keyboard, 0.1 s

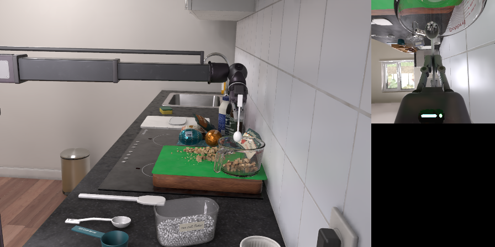R 183 267 1138, -4 68 -74, 100 0 -5, 5. Camera 1401, 1 25 97, 100 -3 0

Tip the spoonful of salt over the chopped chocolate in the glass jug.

> r11 w5 k4 x5
